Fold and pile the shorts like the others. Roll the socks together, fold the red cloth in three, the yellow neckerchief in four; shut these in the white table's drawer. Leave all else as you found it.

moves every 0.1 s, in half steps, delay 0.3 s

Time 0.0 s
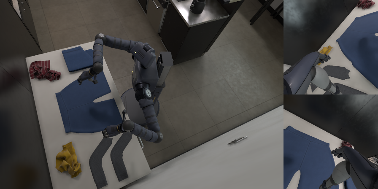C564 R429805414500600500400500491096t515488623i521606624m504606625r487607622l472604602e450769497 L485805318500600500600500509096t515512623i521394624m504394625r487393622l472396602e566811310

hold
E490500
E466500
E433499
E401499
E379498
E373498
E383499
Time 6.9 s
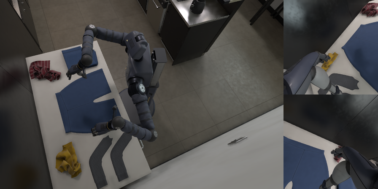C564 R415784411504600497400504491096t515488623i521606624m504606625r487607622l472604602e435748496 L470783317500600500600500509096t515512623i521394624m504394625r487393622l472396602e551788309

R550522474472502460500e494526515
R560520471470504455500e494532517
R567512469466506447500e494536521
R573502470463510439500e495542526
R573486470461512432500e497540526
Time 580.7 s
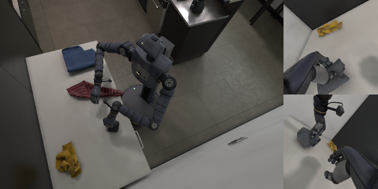C564 R446842391495586450492450414030t515524624i521569625m504569625r487570622l472572609e445816515 L474843345504600506554493584004t519460624i523440626m505442626r487447622l472446609e560803331

L507496507526500481500t503460476m500513494
L505496509529500481500
L507496510529500481500
L507500510529500481500i499526488m501513494
L507502510525500483500
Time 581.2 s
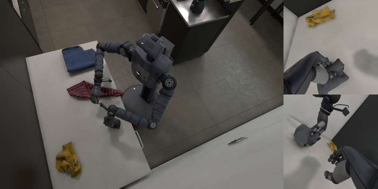C564 R446842391495586450492450414030t515524624i521569625m504569625r487570622l472572609e445816515 L476840349522592534550460577004t519461624i521440626m504442625r487448622l472447609e555801332

L505502509520500487500
L504500507515500489500
L504500504512500492500
hold
hold
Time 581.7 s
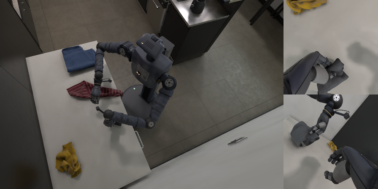C564 R446842391495586450492450414030t515524624i521569625m504569625r487570622l472572609e445816515 L478840352533580551544439566004t519461624i520441626m504443625r487448622l472447609e552802334

hold
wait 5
L503502503501498499500e502492496
L505504506e505488493
L507506510501500499500e506492495
L509510513503500497500e506496495
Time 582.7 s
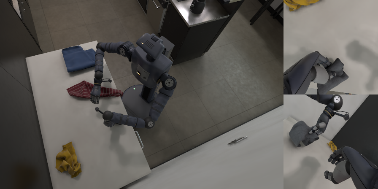C564 R446842391495586450492450414030t515524624i521569625m504569625r487570622l472572609e445816515 L478840352535577554542436564004t519461624i520441626m504443625r487448622l472447609e551802335

L511514515504500496500
L511518515506500497500
L508522514506500497500
L507524510507500496500
L504524507506500495500
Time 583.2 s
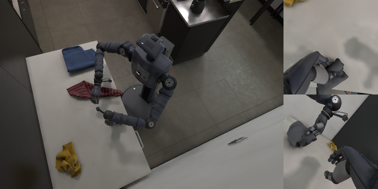C564 R446842391495586450492450414030t515524624i521569625m504569625r487570622l472572609e445816515 L481843356536574556541433562004t519461624i520441626m504443625r487448622l472447609e553801333

L504528504506500495500
L500528500507500496500
L497524494507500496500
L492520488506500497500
L489520483504500496500
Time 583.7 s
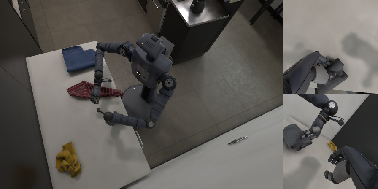C564 R446842391495586450492450414030t515524624i521569625m504569625r487570622l472572609e445816515 L482849358539570560538428559004t519461624i520441626m504443625r487448622l472447609e553804335

L488518481504500496500
L488514481503500497500
L489512483503498497500
L489508485
L492506488
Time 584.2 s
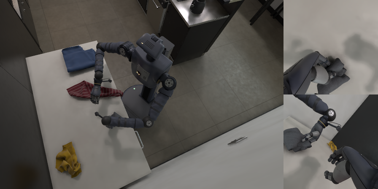C564 R446842391495586450492450414030t515524624i521569625m504569625r487570622l472572609e445816515 L480855354541565563536424555004t519461624i520441626m504443625r487448622l472447609e550805337

L495502491
L497502494
L499500499
hold
hold
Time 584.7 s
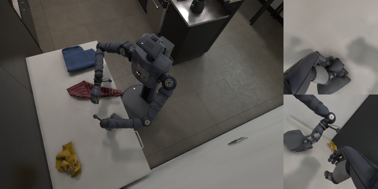C564 R446842391495586450492450414030t515524624i521569625m504569625r487570622l472572609e445816515 L477856351542564564535424554004t519461624i520441626m504443625r487448622l472447609e547805338

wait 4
L500500500499500501500
L499500499496502504500t503460477
L499500499490500507500t501469484i500521492m500510496r500499499l500499500
L500500497487500509500t498489495i501509497m500503498r500495500l500494500
L500500497484500512500t496503500i500501499m500498500r500493500l499494500
L499502496481500512500t495505500i499500499r500493500l500493500
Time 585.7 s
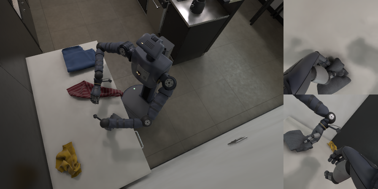C564 R446842391495586450492450414030t515524624i521569625m504569625r487570622l472572609e445816515 L477857351541567562537426556004t519461624i520441626m504443625r487448622l472447609e548805338

L499502499480500513500t495506500i499497499m500496499r500494500l500494500
L499502499480500513500t496505500m500496500r500496500l501495500
L499500499481500512500t498506500i499495500m500494500r500496500l501495500e516496491
L499500496483500511500t499506500i500495500r500495500l500495500
L499500496483500511500t500506500m500497500r500495500l500495500
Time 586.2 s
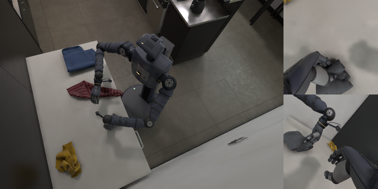C564 R446842391495586450492450414030t515524624i521569625m504569625r487570622l472572609e445816515 L476857349533579551543439566013t515468624i521439625m504439625r487439622l472438609e552805336

L499500496485500511500t500506499i501496500m500497500r500495500l500495500
L497500497487500509500t500505499m500497500r500496500l500496500
L499502499487500509500t501504500i500496501m500495500r500495500l500495500
L499502499484500509500t501501501
L500500497484500509500t501502501i500495500m500495500r500495500l500495500
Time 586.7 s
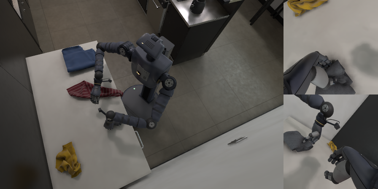C564 R446842391495586450492450414030t515524624i521569625m504569625r487570622l472572609e445816515 L476858348525589538549455575029t514477624i521433625m504433625r487432622l473431609e556805334

L499498499485500511500
L499500499485500511500t501502500i500496500m500497500r500497500l500497500
L499500499483500511500t501503500i500496500m500497500r500497500l500497500
L500498500481500512500t500504500m500497500l500497500
L501496501477500516500t500505500i500496500m500496500r500496500l500496500
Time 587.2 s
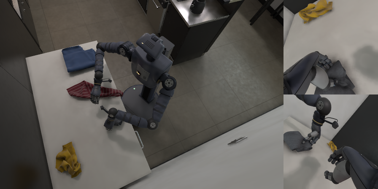C564 R446842391495586450492450414030t515524624i521569625m504569625r487570622l472572609e445816515 L475858347516595525552470580040t515481625i521427625m504426625r487425622l472424609e559806333

L501494501471500519500t500504500l500497500e512500495
L503494503468500521500t500505500i500496500m500496500r500496500l500496500
L501490501468500521500t500505499i500497500m500496500r500496500l500497500
L501488501475500515500t500506499i500496500m500496500r500496500l500497500
L501486501483500511500l500498500
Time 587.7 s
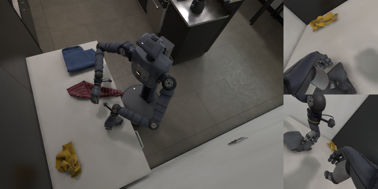C564 R446842391495586450492450414030t515524624i521569625m504569625r487570622l472572609e445816515 L474857346501600502555498584051t515487625i521421626m504421625r487420622l472418609e562807332

L501484501
L501484501l500499500
L501478501t500499501
L503476503t500497501
L504472504
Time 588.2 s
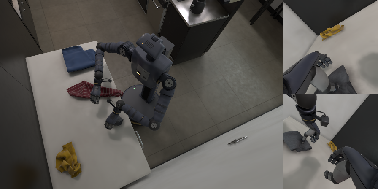C564 R446842391495586450492450414030t515524624i521569625m504569625r487570622l472572609e445816515 L474853346490598485554518582062t515494624i521417626m504417625r487416622l472414609e562807332

L504468507t500497500e495482494
L504464507501500499500
L505466509503500497500
L507468507503500497500
L505472506503500497500
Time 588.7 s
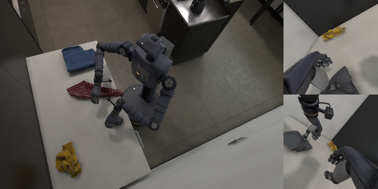C564 R446842391495586450492450414030t515524624i521569625m504569625r487570622l472572609e445816515 L475846347490598486554517583059t515490624i521417626m504417625r487416622l472414609e562804331

L504478504
L501482504503500500500
hold
hold
hold
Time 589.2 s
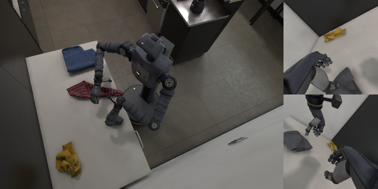C564 R446842391495586450492450414030t515524624i521569625m504569625r487570622l472572609e445816515 L476839349492599488554514583058t515490624i521417626m504417625r487416622l472414609e561802330

B498500496
B491500485
B482500469
R501498507 L501496507 B473501453
B466502440
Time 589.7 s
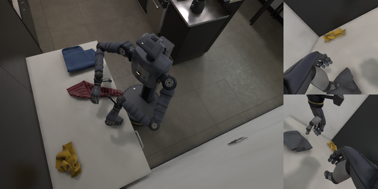C564 R446842391495586450492450414030t515524624i521569625m504569625r487570622l472572609e446816516 L476838349492599489554514583058t515490624i521417626m504417625r487416622l472414609e561801330

L500496506 B461502432
B458503430
B459503430
R502498501 B462502435
B467502445
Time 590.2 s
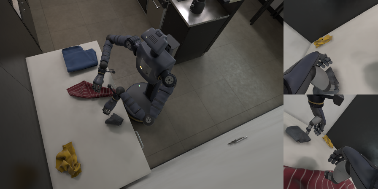C564 R448842422486586452477450417030t515524624i521569625m504569625r487570622l472572609e469815545 L470838376490599490568514572058t515490624i521417626m504417625r487416622l472414609e549801342

B474501456
R498500495 B483501471
L498502495 B492500488
R497502492
L498504495
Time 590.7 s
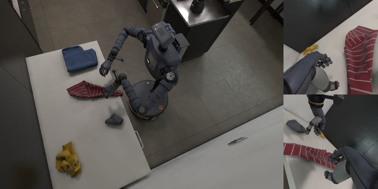C564 R458842460476586456459449424030t515524624i521569625m504569625r487570622l472572609e506815575 L469838410488599492582514555058t515490624i521417626m504417625r487416622l472414609e539801359

hold
hold
hold
hold
hold
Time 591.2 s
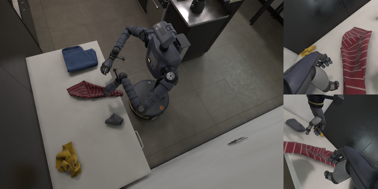C564 R459842463475586456457450425030t515524624i521569625m504569625r487570622l472572609e510816577 L469838413488599493584514553058t515490624i521417626m504417625r487416622l472414609e538801361

E500504
E500513
E500521
E500519
hold
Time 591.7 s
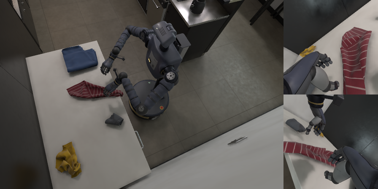C564 R459842463475586456457450425030t515524624i521569625m504569625r487570622l472572609e510816577 L469838413488599493584514553058t515490624i521417626m504417625r487416622l472414609e538801361

hold
hold
hold
hold
hold
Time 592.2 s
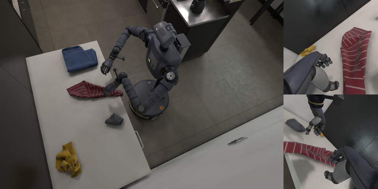C564 R459842463475586456457450425030t515524624i521569625m504569625r487570622l472572609e510816577 L469838413488599493584514553058t515490624i521417626m504417625r487416622l472414609e538801361

R499498497500494500500 L507500499498502504500
R498496495503488499500t500499500i500501500m500501500l500501500 L516500498496504509500
R495494491504482500500 L527502498496506514500
R492492488505478498500t500498500i500502500m500502500r500502500l500502500 L534502497495508517500t500501500i500499500m500499500
R489492485508474497500 L541502496492510523500
R486490481510470498500t500498500i500502500m500502500r500502500l501502500 L546502498492512529500r500499500l500499500
R483490478510470498500 L550504500492512529500
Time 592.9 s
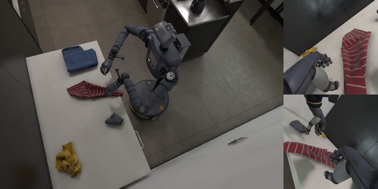C564 R459842461480587456465452420031t515524624i521570625m504570625r487570622l472573609e503808577 L473838413480598491584521550058t515490624i521417626m504416625r487416622l472414609e543803357

R485490474510472498500t500498500i500502500m500502500r500502500l500502500 L549504501490510528500t500501500m500499500e539512480
R486492472508474497500l500501500 L549504503490510528500e535512484
R486494470508478497500t500498500i500502500m500502500r500502500l500502500 L547506507491510531500t500501500i500499500r501499500e535516489
R485494470510484498500t500498500 L544506510491510531500
R485496470512488498500t500497500i500502500m500502500r500502500l500502500 L543506512490508528500t500501500i500499500m500499500r500499500l500499500
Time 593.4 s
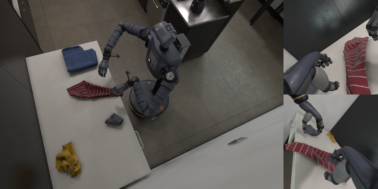C564 R456840457491591460483459410036t515522624i521572625m504573625r487573622l473575609e492802571 L483838412458590487581544540060t515491624i521416626m504416625r487415622l472413609e552806352

R483498469512494498500 L544510514490508528500
R482500466511496500500t500498500i500502500m500502500r500502500l500502500 L546514519491508531500t500501500i500499500r500499500
R479500463511498500500 L548520520491508531500t500501500
R477500462511498500500t500498500i500502500m500502500r500502500l500502500 L549524523493506532500t500501500i500499500m500499500r500499500l500499500e541548517
R476502459513498501500i500502500 L547530522493506532500t500501500e550554521
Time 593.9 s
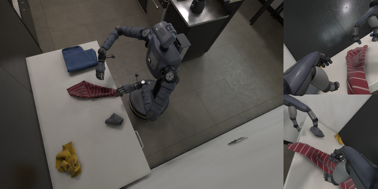C564 R452839449499595468496468405042t515518624i521575625m504575625r487576622l473578609e484804559 L495839415434574484568567528062t515492624i521415626m504414625r487414622l472412609e561811351

R477502458513500499500t500497500i500503500m500502500r500502500l500502500 L543534521492504534500t500501500i500499500m500499500r500499500e551552524
R474502454513500499500i500502500l500502500 L534538517490504533500t500501500e543548527
R472504453514498502500t500497500i500502500m500503500r500503500l500503500 L523542516490504533500t500502500i500498500m500498500r500498500l500499500e538544529
R472510449516496503500 L511550515489504530500e529542534
R472516447515496500500t501498500i500502500m500502500r500503500l500502500 L501556513488502529500t500502500i500498500m500498500r500498500l500499500e521542542
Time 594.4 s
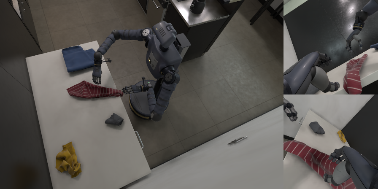C564 R446840439500598478497478402047t515516624i521578625m504578625r487578622l472580609e477804544 L506846420415550484547586520064t515493624i521414626m504413625r488413622l472410609e572824355

R474526448515496500500 L494560515489502526500e521544548
R476530453513498501500t500498500i500502500m500501500l500501500 L491558516491500520500l500499500e511540550
R483526464510498502500t500499500 L490548513494500515500t500501500e499530543
R489520476508498501500 L489534511495500511500e500522535
R493510486 L493518506
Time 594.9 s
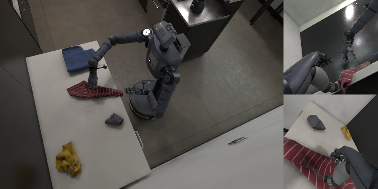C564 R438844426501600492500492400053t515513624i521581625m504581625r487582622l472584609e472801523 L509858424404523482521597509068t515495624i521411626m504411625r488411622l472410609e579836366

L499506502
hold
hold
L494500504
L486500507
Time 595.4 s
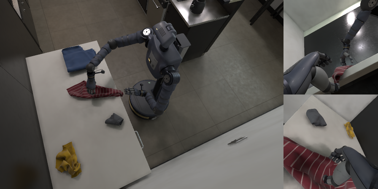C564 R436848420500600498502498400055t515512624i521582625m504581625r487582622l472584609e471800513 L507866427403514482513599506069t515495624i521411626m504411625r488411622l472410609e580841373

L479502508
L472502510t500499500r500501500
L466502508t500495500i500502500m500501500
L462500503t500497500m500503500r500502500l500501500
L466500499t500490500i500505500r500502500
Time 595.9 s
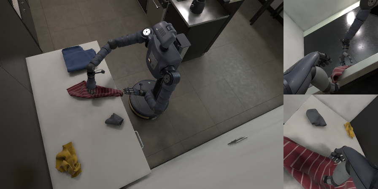C564 R436848420500600498502498400055t515512624i521582625m504581625r487582622l472584609e471800513 L504866428403514482513599506069t515495624i521411626m504411625r488411622l472410609e578841375

L472498495t500499500i500502500r500502500l500501500
L479498493t500494500i500503500m500502500r500502500
L484498496t500504500i500499500m500501500l499497499
hold
Lt500504500i500499500
